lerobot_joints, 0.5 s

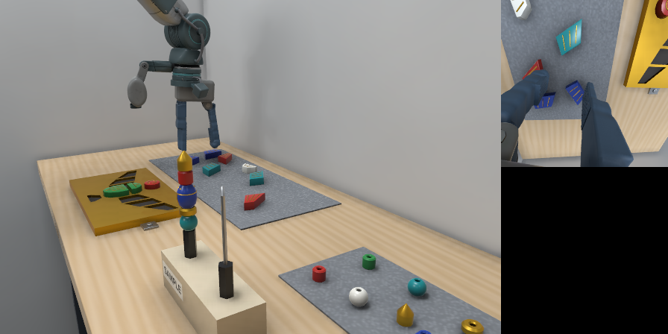R joints -1 50 82 3 52 -61, 660 19 51, -7 4 -100, -86 51 8, 58. Torso joints 224. Base. Camera 84 -739 269, 69 67 -28, 69 -73 -2
{"j1.pos": -0.8, "j2.pos": 49.8, "j3.pos": 81.6, "j4.pos": 2.9, "j5.pos": 52.2, "j6.pos": -60.5, "grip.pos": 64, "t1.pos": 224.3, "forward.pos": 0.0, "left.pos": 0.0, "turn_left.pos": 0.0}

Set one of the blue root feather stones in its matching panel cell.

{"j1.pos": -2.7, "j2.pos": 59.3, "j3.pos": 63.9, "j4.pos": 0.5, "j5.pos": 60.2, "j6.pos": -80.1, "grip.pos": 64, "t1.pos": 224.3, "forward.pos": 0.0, "left.pos": 0.2, "turn_left.pos": 0.0}
